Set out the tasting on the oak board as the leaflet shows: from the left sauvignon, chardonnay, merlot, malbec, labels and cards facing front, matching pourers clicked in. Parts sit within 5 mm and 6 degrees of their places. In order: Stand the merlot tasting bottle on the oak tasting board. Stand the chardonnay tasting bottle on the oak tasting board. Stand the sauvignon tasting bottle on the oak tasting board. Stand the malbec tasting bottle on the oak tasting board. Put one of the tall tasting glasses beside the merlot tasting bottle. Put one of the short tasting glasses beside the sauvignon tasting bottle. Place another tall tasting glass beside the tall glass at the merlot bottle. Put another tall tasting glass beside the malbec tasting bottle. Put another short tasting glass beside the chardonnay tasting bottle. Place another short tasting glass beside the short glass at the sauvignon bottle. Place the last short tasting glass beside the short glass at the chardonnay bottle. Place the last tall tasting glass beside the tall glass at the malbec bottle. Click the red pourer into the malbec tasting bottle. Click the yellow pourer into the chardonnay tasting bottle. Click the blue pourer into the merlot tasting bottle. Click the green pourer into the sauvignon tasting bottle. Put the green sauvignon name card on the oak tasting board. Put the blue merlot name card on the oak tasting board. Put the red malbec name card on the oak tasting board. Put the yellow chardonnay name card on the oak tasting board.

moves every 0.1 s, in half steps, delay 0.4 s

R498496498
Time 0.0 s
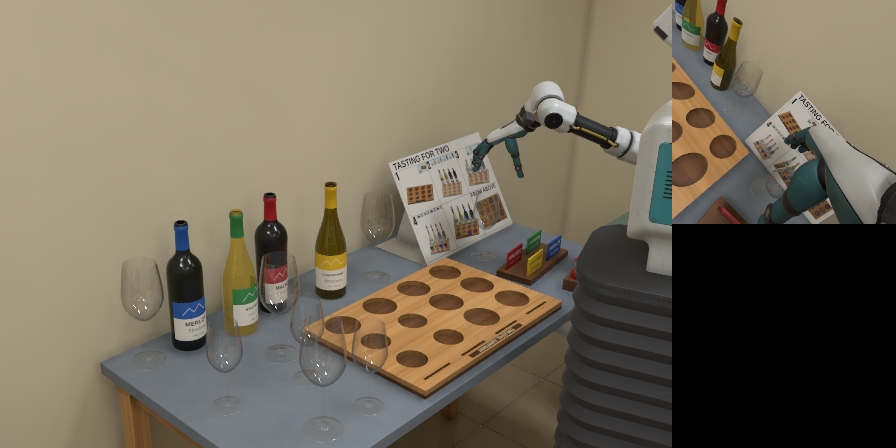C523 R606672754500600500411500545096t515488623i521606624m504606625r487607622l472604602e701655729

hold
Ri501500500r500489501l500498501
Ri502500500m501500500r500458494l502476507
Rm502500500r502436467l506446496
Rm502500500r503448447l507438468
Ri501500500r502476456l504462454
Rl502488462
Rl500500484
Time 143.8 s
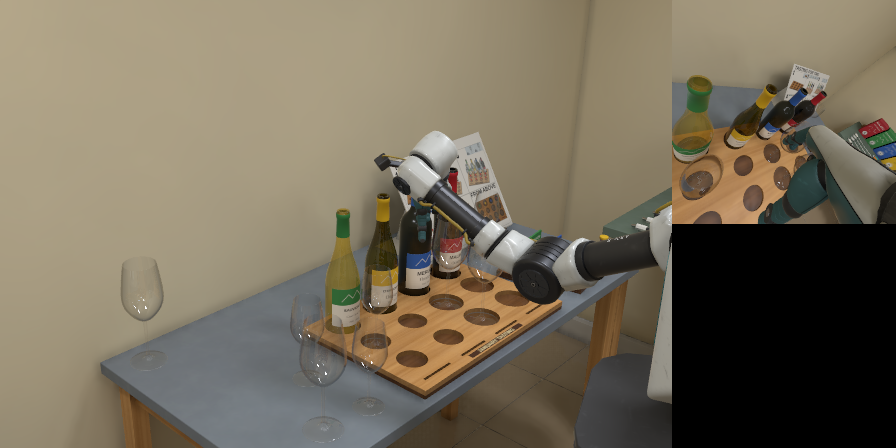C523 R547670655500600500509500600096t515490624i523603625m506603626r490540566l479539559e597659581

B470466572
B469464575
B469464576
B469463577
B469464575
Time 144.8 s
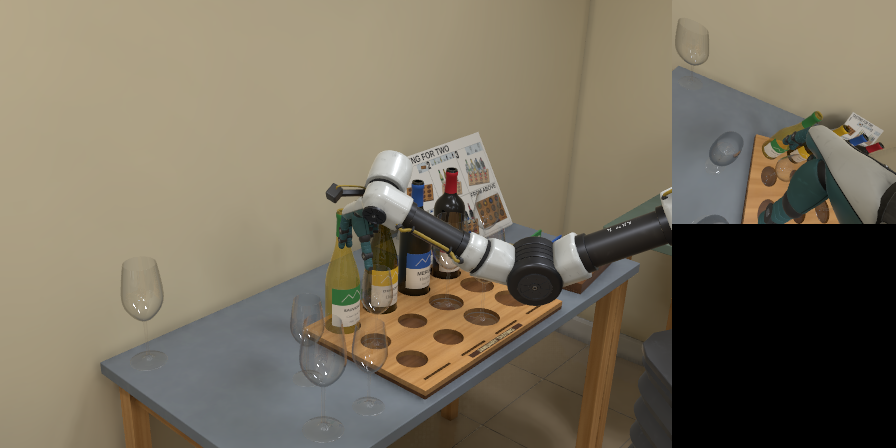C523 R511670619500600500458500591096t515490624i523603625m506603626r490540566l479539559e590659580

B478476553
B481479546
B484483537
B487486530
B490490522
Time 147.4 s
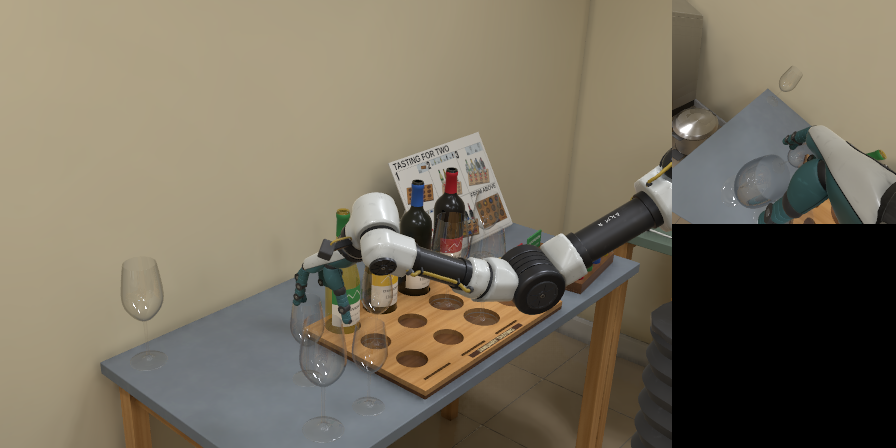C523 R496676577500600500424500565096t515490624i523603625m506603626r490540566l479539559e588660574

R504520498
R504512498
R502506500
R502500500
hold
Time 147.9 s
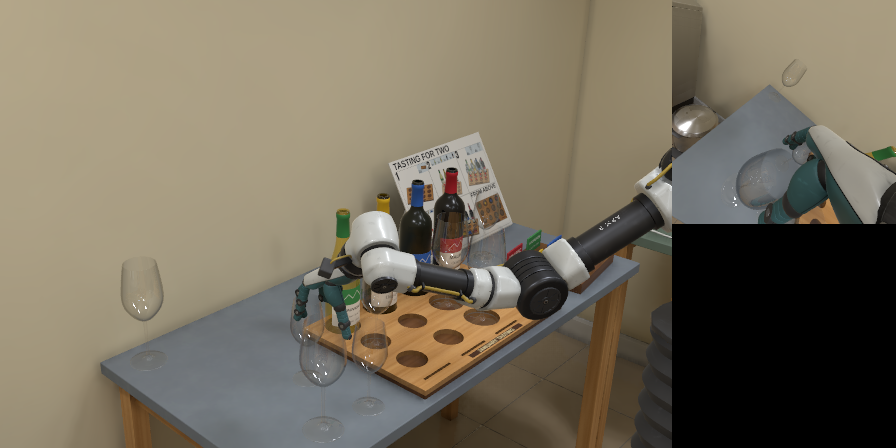C523 R496686578500600500424500565096t515490624i523603625m506603626r490540566l479539559e590663576

hold
hold
Rt500507501i500496500m500496500
hold
Rt500506501i500496500m500496500
Rt500504500i500496500m500496500
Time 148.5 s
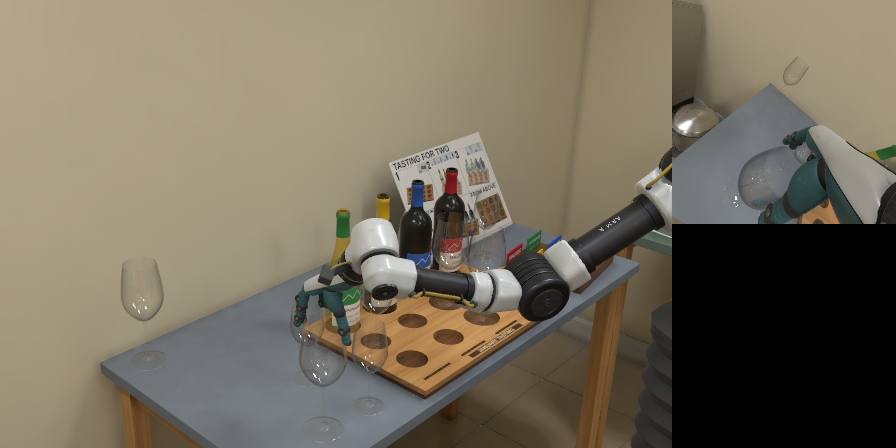C523 R496688578500600500424500565096t515490624i523603625m506603626r490540566l479539559e591664576

Ri500495500m500496500
Rt500503500m500496500
Rt500503500i501496500m500496500
Rt500504500i501496500m500496500
Ri500496500m500496500
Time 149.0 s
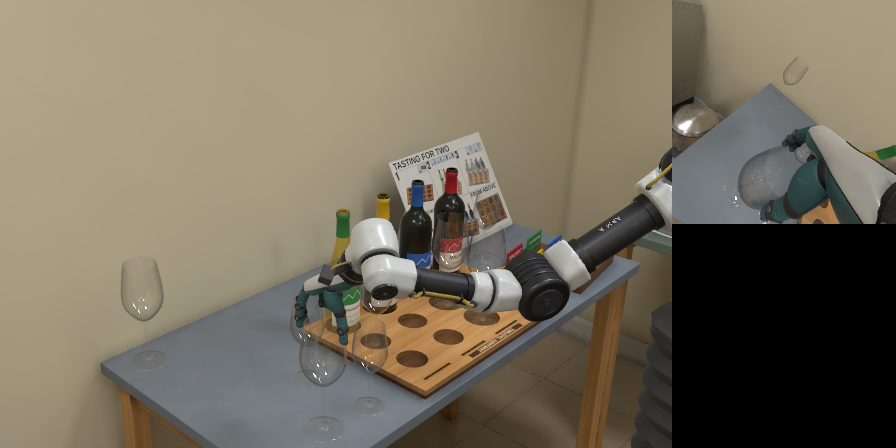C523 R496688578500600500424500565083t515499625i523596626m506598626r490540566l479539559e591664576

Rt500503500i500496500m500495500
Rt500499500i500495500m500495500
Ri500501500m500495500
Rt500506500i500498500m500498499
R504496498t500520500i499494500m500495499r500500497l500501498
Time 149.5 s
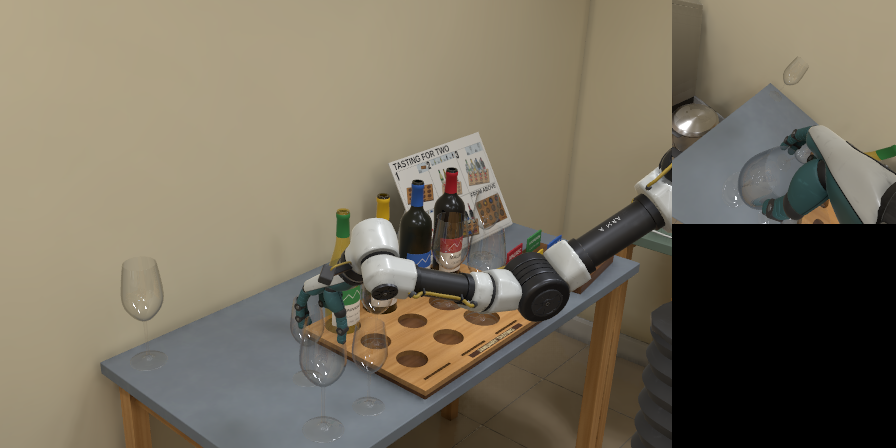C523 R496688578500600500424500565073t515503625i524590625m506591626r490540566l479539559e591664576

Rt501530498i499486500m500489499l501500497
Rt501530497i499485500m500486498r500500497l501500497
Ri499484500m500485498r500500497l501500498
Rt502529496i499483499r500500497l500500498
R502492498m500485498r500500497l500500498
R502486500r500500497l500500498
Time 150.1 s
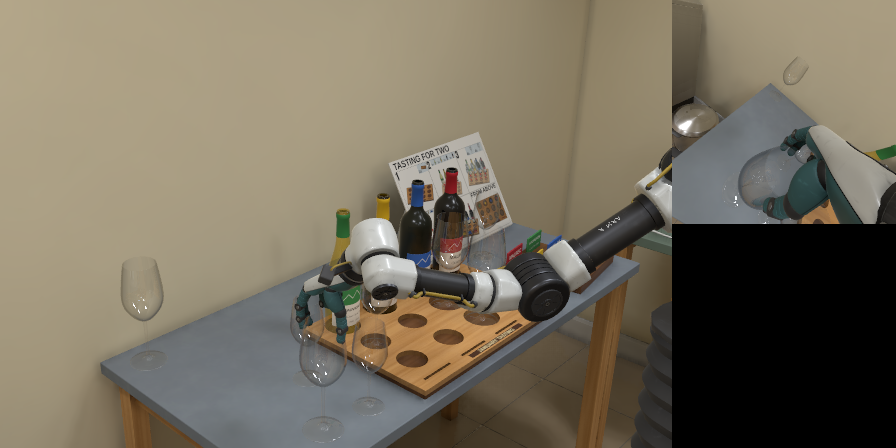C523 R496688578500600500424500565069t515505625i524589625m506589625r490540564l479539558e591664576

R504472500500502502500
R506458503500504502500i498484499r500501497l500501498
R506438503500506500500
R506418505502508500500
R507398507502510500500r500501499l500501499
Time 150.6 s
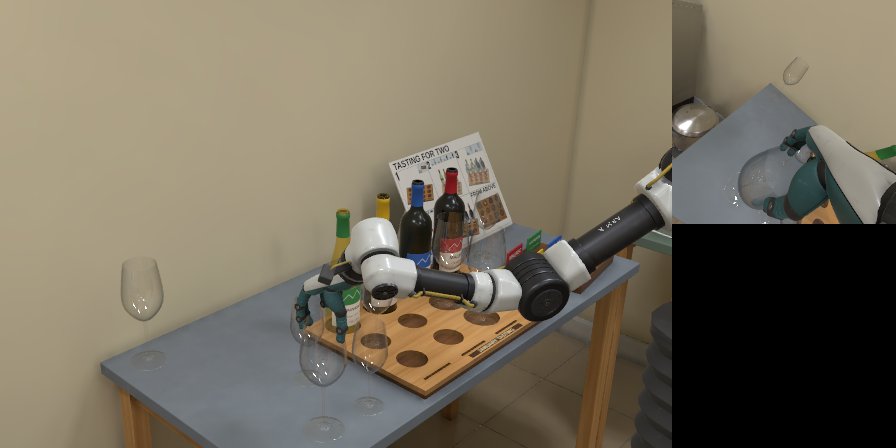C523 R496687578501600500424500565068t515505624i524588625m506589625r490540560l479539554e591664576

R509390507500512500500
R509382509500514500500
R509382509500516500500r499501499l500501499
R509382509500516500500
R511382509500516500500
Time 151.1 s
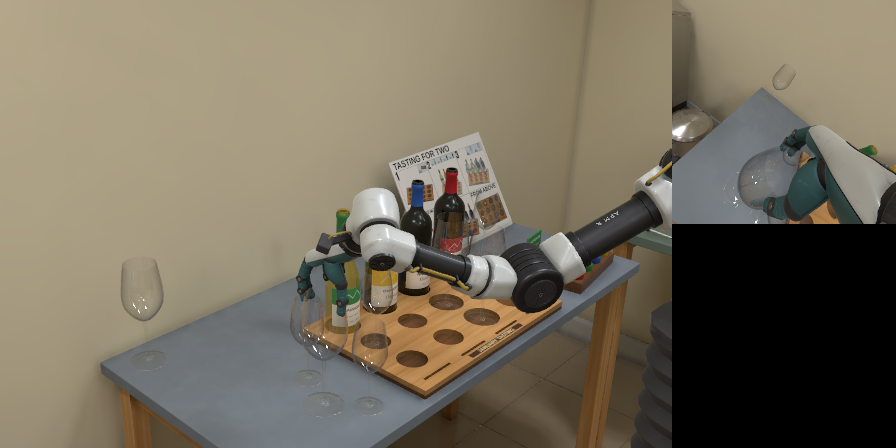C523 R497672580500600500428500570068t515505624i524588625m506589625r490541557l478540552e587658574

R511382509500516500500
R511384509500516500500
R509394507500514500500
R510408505500512500500
R508430505500508500500
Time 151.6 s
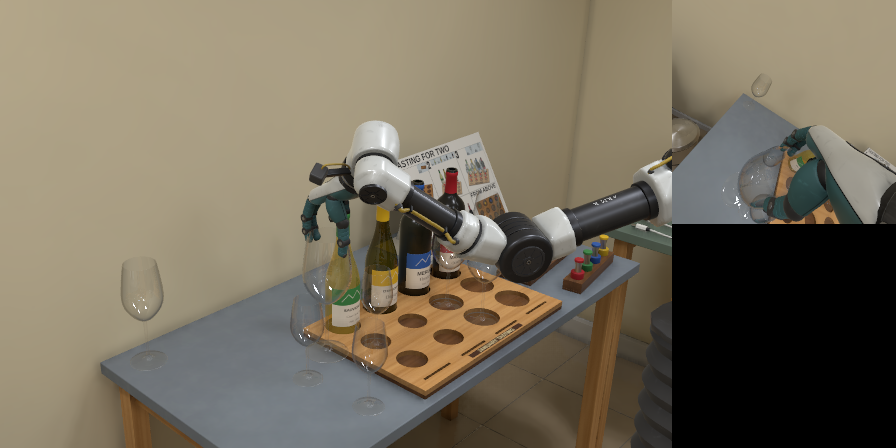C523 R498643582500600500438500579068t515505624i524588625m506589625r490542556l478542551e580640569

R506452505500506500500
R506472503
hold
hold
hold
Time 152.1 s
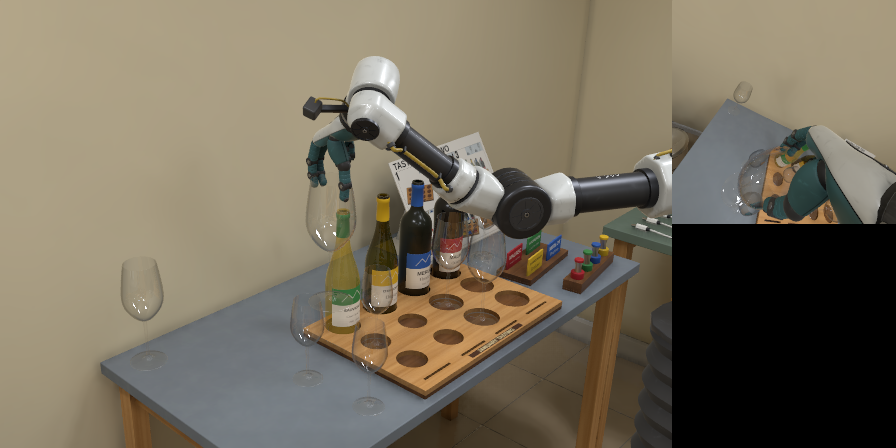C523 R500619584500600500448500585068t515505624i524588625m506589625r490542556l478542551e576619566

hold
hold
R504496498
hold
hold
B498499499
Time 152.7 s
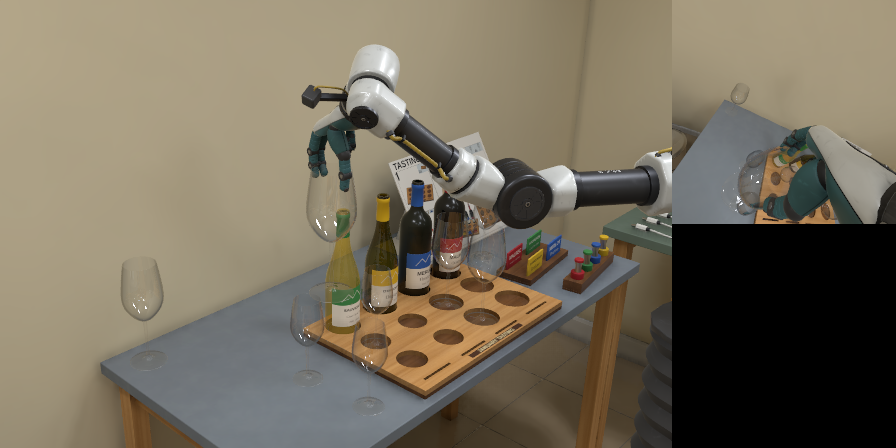C523 R500616584500600500449500586068t515505624i524588625m506589625r490542556l478542551e576616566

B494496494
B487493486
B481489478
B474486472
B468483466
B464481461
B461479456
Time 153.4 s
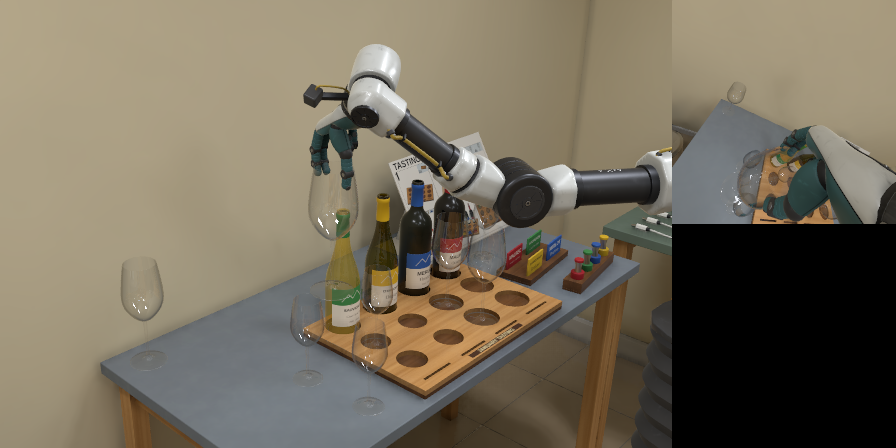C523 R502617590501600500451500587068t515505624i524588625m506588625r490542556l478542551e578616571

R503496492 B458477453
B455476451
B454476450
B455477450
B456477450
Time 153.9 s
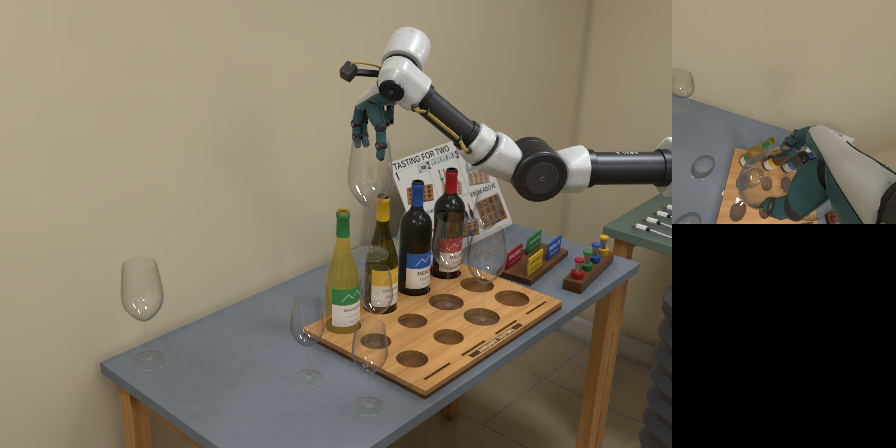C523 R521616632500600500463500593068t515505624i524588625m506588625r490542556l478542551e594616601

B459478454
B462479458
B466482463
B471484468
B477488475
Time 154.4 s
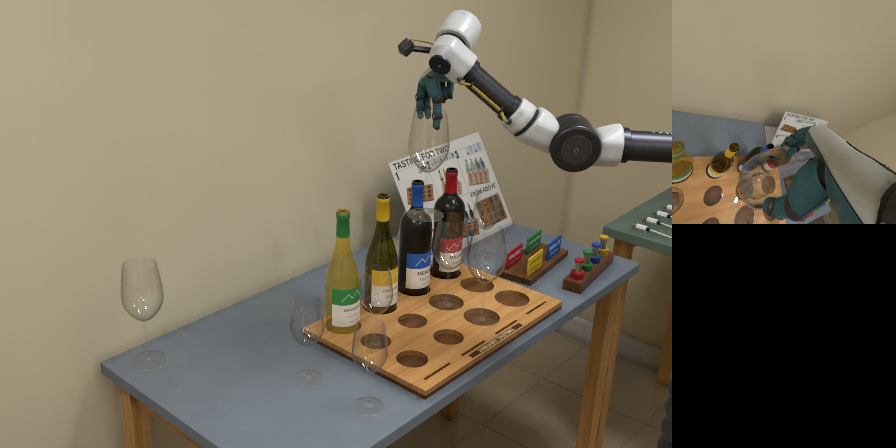C523 R556616684500600499481501598068t515505624i524588625m506588625r490542556l478542551e621616640

R499496494502500500500 B483491481
B490494489
B496498496
hold
hold
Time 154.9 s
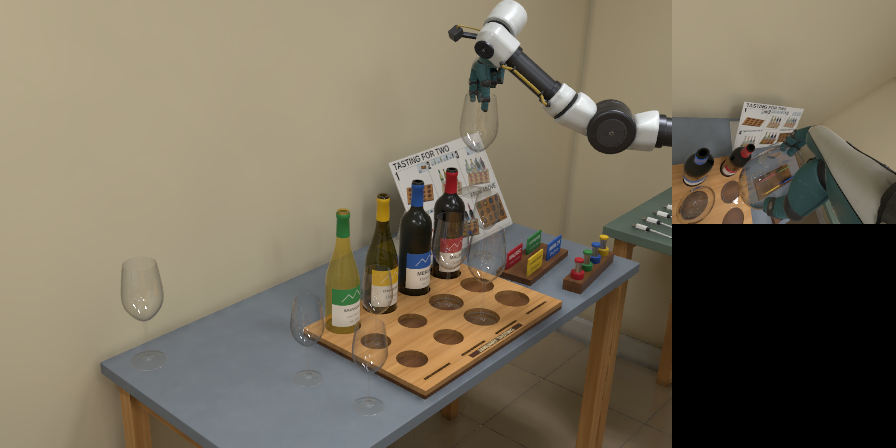C523 R587616716500600499494501600068t515505624i524588625m506588625r490542556l478542551e645616663

hold
hold
hold
hold
hold
